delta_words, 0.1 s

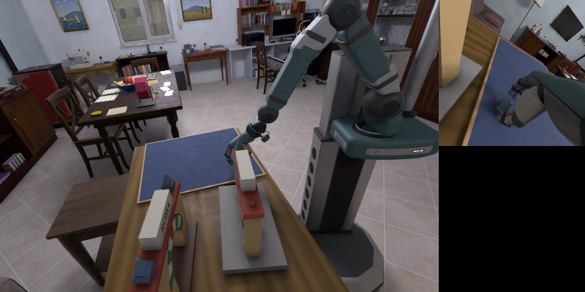R 33 534 717, -1 100 -8, -98 0 18, 46, tips 15 16 124, 21 77 126, 5 78 126. Base. Camera 589, -5 53 85, 100 9 0

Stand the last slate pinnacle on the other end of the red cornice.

R down 19 tipaway 0t500499500i500501500 B500500500
